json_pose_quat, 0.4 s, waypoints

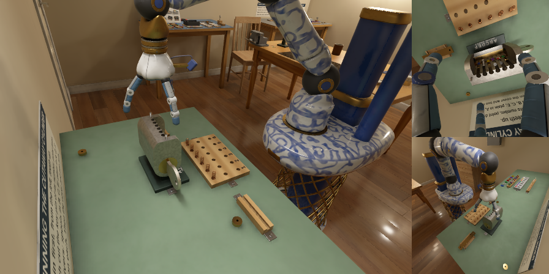R 581 -102 207, -1 0 -100, 75 67 -1, 142, tips 0 -82 147, 71 41 147, -71 41 146. Base. Camera 767 443 514, -44 -69 -58, -87 49 7
{"arm": {"position": [0.581, -0.102, 0.207], "rotation": [0.003, -0.409, -0.913, 0.002], "gripper": 0.142, "thumb": [0.000, -0.082, 0.147], "index": [0.071, 0.041, 0.147], "middle": [-0.071, 0.041, 0.146]}, "base": [0.000, 0.000, 0.000]}

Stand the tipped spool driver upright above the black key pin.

{"arm": {"position": [0.580, -0.101, 0.206], "rotation": [-0.017, -0.356, -0.934, -0.005], "gripper": 0.122, "thumb": [0.000, -0.069, 0.147], "index": [0.059, 0.034, 0.147], "middle": [-0.058, 0.034, 0.147]}}
